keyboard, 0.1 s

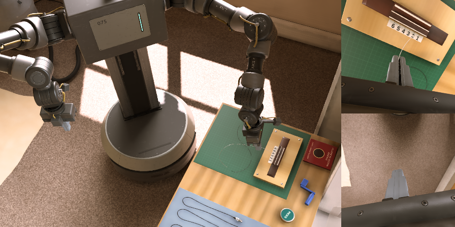R -502 1280 798, 0 100 0, 100 0 -4, 0. L 194 1492 796, 18 97 -17, -26 -12 -96, 1. Camera 2315, -8 84 54, 100 10 0

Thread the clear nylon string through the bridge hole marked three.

L> k1 q1 j3 z4
